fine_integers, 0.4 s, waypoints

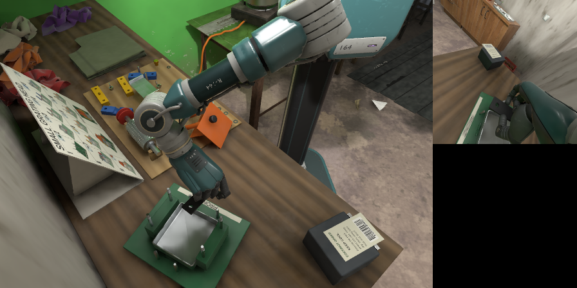R 479 -439 961, -2 0 -100, 69 73 -1, 13, tips 17 27 107, 17 66 108, 6 45 63, -10 42 56, -22 42 51. Base. Camera 838 -437 1556, -64 4 -77, 8 100 -2
47892,-43884,96147,-11529,-29014,72,1318,1718,2693,10668,1739,6557,10776,636,4465,6293,-1035,4202,5601,-2203,4186,5104,0,0,0

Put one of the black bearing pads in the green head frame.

54600,-42662,92749,-9570,-29766,37,0,1706,3159,10440,1846,5943,10538,636,4468,6284,-1057,4224,5589,-2137,4107,5167,-1,-3,0
